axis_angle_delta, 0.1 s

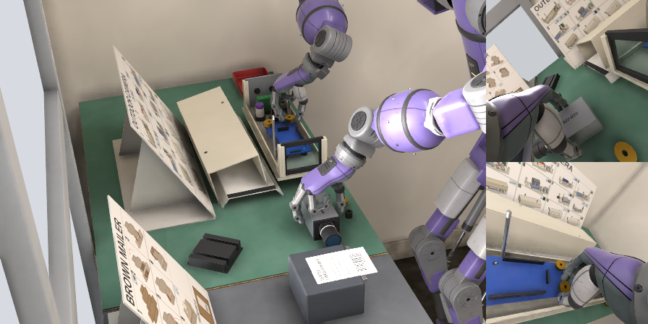R 455 -139 38, 1 0 -100, 84 -55 1, 21, tips 15 27 125, 24 65 125, 6 63 125, -10 40 66. L 493 211 -6, 0 2 -100, -100 3 0, 71, tips 15 -4 125, 24 -89 126, 6 -90 125, -10 -40 66. Base. Camera 908 1471 959, -17 -83 -53, -97 24 -6

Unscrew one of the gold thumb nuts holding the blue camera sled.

right position: 0.0 0.0 0.0; rotation: 0.00 0.01 1.00 26.5; gripper: 0.4; thumb: 0.0 0.9 -0.2; index: 0.0 -0.5 -0.1; middle: 0.0 -0.2 -0.1; ring: 0.0 0.0 -0.2
left position: 0.0 0.0 0.0; gripper: 7.1; thumb: 0.0 0.0 0.0; index: 0.0 0.0 0.0; middle: 0.0 -0.1 0.0; ring: 0.0 0.0 0.0
base: 0.0 0.0 0.0
